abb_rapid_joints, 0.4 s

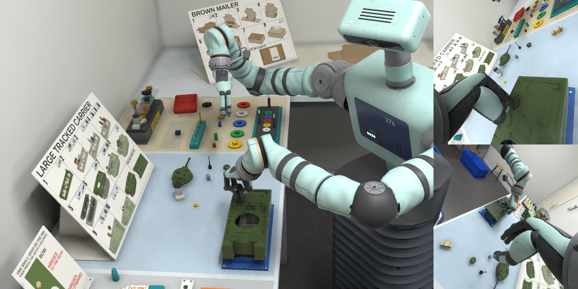R joints 27 70 33 119 154 -130 31, 391 -350 202, 0 0 -100, 53 85 0, 26, tips 12 20 104, 18 59 105, 4 59 106. L joints 99 31 -71 92 98 -64 29, 505 -116 84, 0 -1 -100, -32 95 -1, 0, tips 18 -37 68, 15 -39 104, 5 -37 62. Torso joints 147. Base. Camera 1035 864 919, -38 -77 -52, -87 49 -9
T_ROB_R: MoveAbsJ [27.1,69.9,33.0,119.2,153.7,-129.8,30.5], vmax, fine, tool0;
T_ROB_R: g_MoveTo 26.0;
T_ROB_R: Set_thumb [12.5,20.4,104.2];
T_ROB_R: Set_index [17.6,59.1,104.9];
T_ROB_R: Set_middle [3.8,58.9,105.6];
T_ROB_L: MoveAbsJ [98.6,30.8,-70.7,91.7,97.7,-64.2,29.4], vmax, fine, tool0;
T_ROB_L: g_MoveTo 0.0;
T_ROB_L: Set_thumb [18.1,-37.1,67.9];
T_ROB_L: Set_index [14.6,-39.4,104.2];
T_ROB_L: Set_middle [4.9,-36.9,62.1];
Set_torso [147.4];
Set_base [0.0,0.0,0.0];

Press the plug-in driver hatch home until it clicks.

T_ROB_R: MoveAbsJ [26.9,70.1,33.3,119.4,153.9,-129.7,30.7], vmax, fine, tool0;
T_ROB_R: g_MoveTo 26.3;
T_ROB_R: Set_thumb [12.4,20.1,104.2];
T_ROB_R: Set_index [17.5,58.5,104.7];
T_ROB_R: Set_middle [3.8,59.4,104.8];
T_ROB_L: MoveAbsJ [100.1,31.4,-70.2,92.2,99.7,-65.6,30.0], vmax, fine, tool0;
T_ROB_L: Set_thumb [18.1,-37.2,68.7];
T_ROB_L: Set_index [14.0,-42.0,105.4];
T_ROB_L: Set_middle [4.9,-36.9,62.0];
Set_base [0.1,-0.1,0.0];
